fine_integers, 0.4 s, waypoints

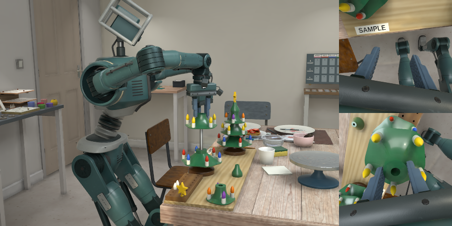R 413 -76 259, -1 1 -100, -81 -58 0, 40. L 356 173 184, 0 0 -100, -33 -94 0, 55. Base. Camera 787 -1558 535, -32 93 -18, 95 32 -2
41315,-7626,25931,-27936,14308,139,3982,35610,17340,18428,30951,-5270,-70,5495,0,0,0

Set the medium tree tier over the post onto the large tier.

41311,-7626,21832,-27938,14308,142,3382,35601,17340,18433,30949,-5269,-69,5495,0,2,0
